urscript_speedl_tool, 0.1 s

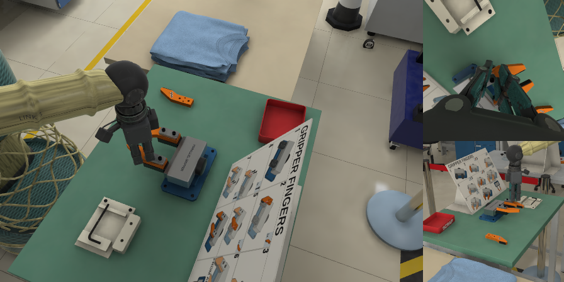R -154 685 460, 0 100 0, -34 0 94, 16. Camera 787, 2 81 59, 100 -2 0

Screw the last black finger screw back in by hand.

speedl(in_tool([-0.004, -0.030, -0.002, 0.03, -0.02, -2.02]), a=5)
rq_move(218)
